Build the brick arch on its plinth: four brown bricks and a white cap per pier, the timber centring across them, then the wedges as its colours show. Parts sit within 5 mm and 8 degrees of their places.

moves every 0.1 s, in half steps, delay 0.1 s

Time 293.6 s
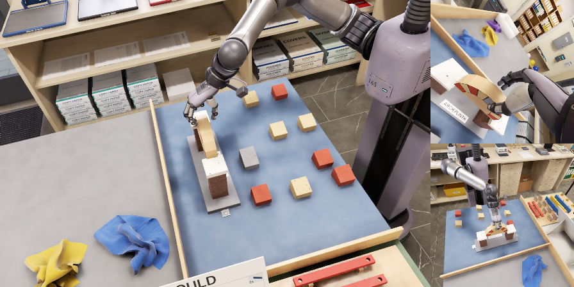C547 R479659422500600502403500475042t512512604i520566605m505566605r492534551e542607492

R632530502r500500503
R644548504t500496500i500504500m500504500e532464531
R648558502t500492500i500509500m500508500e530468517
R648564502r500500501e527472502
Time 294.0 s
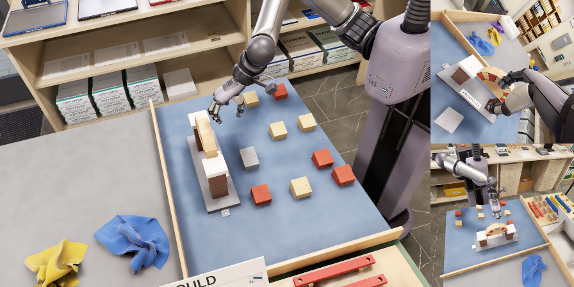C547 R501664422499600502403500475047t512509604i520569605m505569605r492534555e548600497

R646568501503498500500e527472486
R646570501506498499500i500501500e525474469
R645570502507498501500e526478452
R642572503e526482436
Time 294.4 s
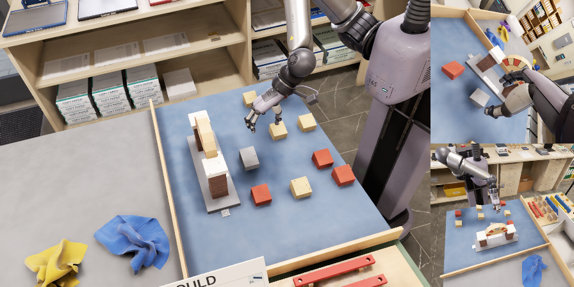C547 R525675422499600503403500475059t512504604i520575605m505575605r492534556e552596493

R642574503504498501500e526488421
R638576502504498501500e527496406
R631576501506498499500e529506398
R615572501506500499500e531516396
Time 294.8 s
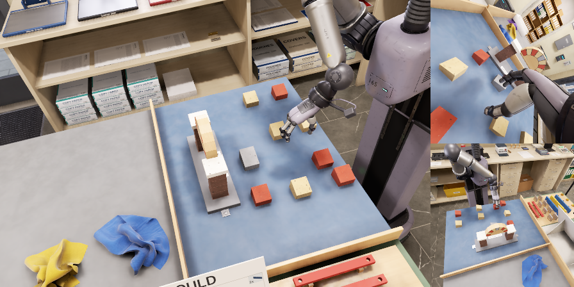C547 R549688423498600507404499474059t512503604i520575605m505575605r492534556e557594478

R590564501e524520411
R561552501e517522431
R534536502e508518455
R516522500500500500500e502512476
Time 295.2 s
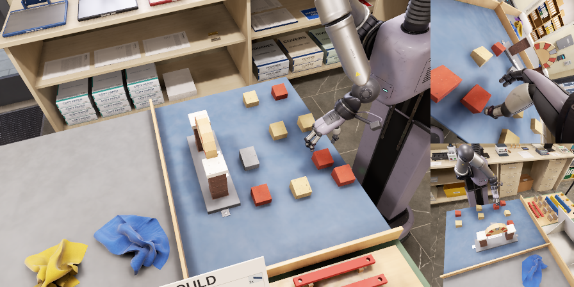C547 R564699423498600509404500474059t512503604i520575605m505575605r492534556e561597465

hold
hold
R500500500
hold
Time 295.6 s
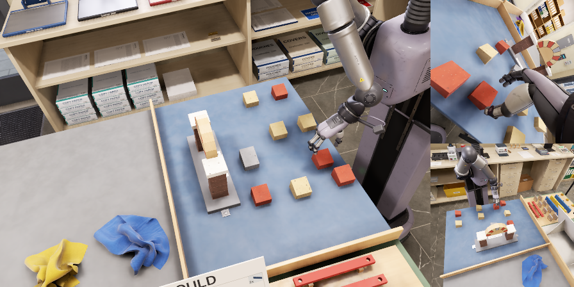C547 R565701423498600509404500474059t512503604i520575605m505575605r492534556e561598463

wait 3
R499500502
hold
hold
R500500500
hold
hold
R500524497
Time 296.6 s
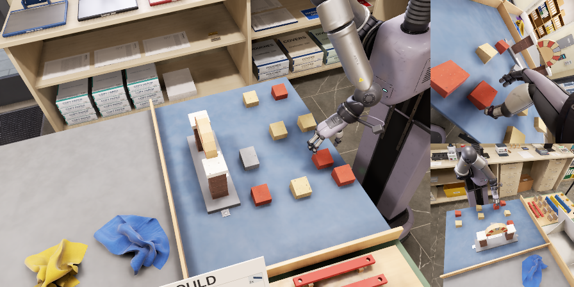C547 R564701423498600509404500474059t512503604i520575605m505575605r492534556e560598463

R498548496
R498562496
R500560497t500505500i500495500m500496500
R501544498t500513500i500487500m500488500
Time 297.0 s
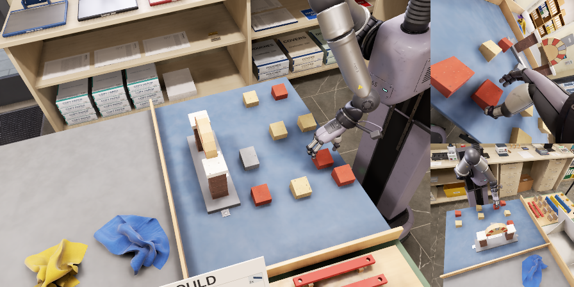C547 R564708423498600509404500474059t512504604i520575605m505575605r492534556e560604456

R502526501i500487500m500488500
R500512500t500511500i500488500m500488500
Rt501504500i500499500m501500500
Rt501514498i499496499m500497499r500500498
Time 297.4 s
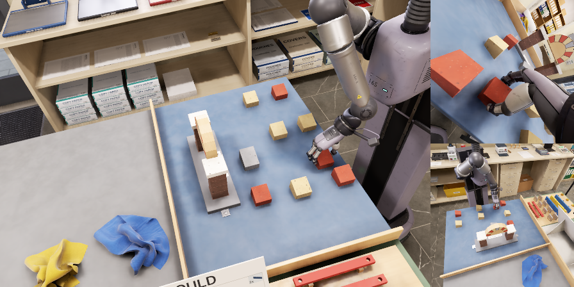C547 R564713423497600508404500474044t512509605i520566606m505566606r492534556e560606454

Rt502522496i499492499m500493498
Rt502523496i499490499m499491498r500500497
Rt502523495i499488498m499489497
Rr500500498
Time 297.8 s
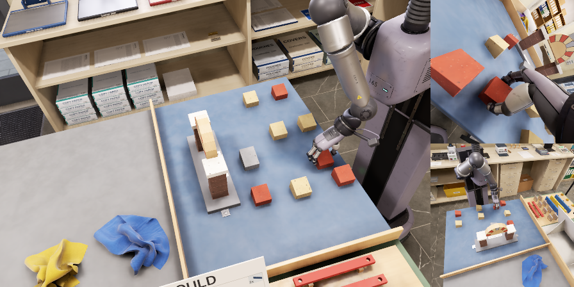C547 R564713423497600509404500474043t512511604i520566605m505567605r492534552e560606454

Rr500500498
Rm500490498r500500498
hold
Rt502523496r500500498
hold
R500490500
R497472500r500501498
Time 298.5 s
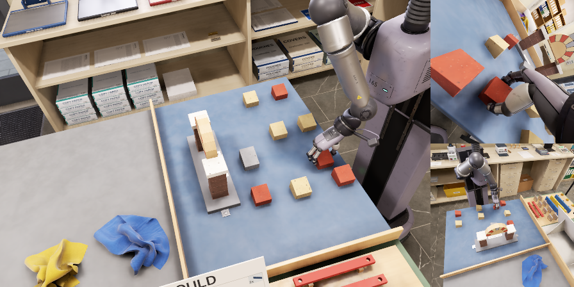C547 R564713423498600509404500474043t512511604i520566605m505566605r492534549e560606454

R477444507
R446420515e483446594
R417404525e476442625
R397400532r500501499e477450642
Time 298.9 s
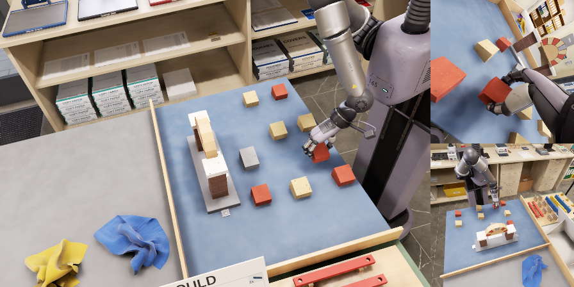C547 R556702425498600509404500474043t512511604i520566605m505566605r492535547e558598467

R386402536
R382406538
R380408539
R377410539e495502617
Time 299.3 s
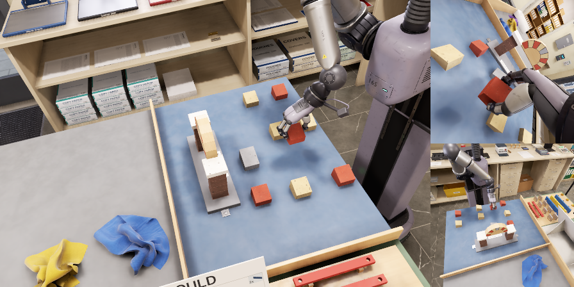C547 R536685431498600508403500474043t512511604i520566605m505566605r492536547e556593491

R376414541e493512603
R372418543e492518589
R371422544e490522572
R370428546e487526557
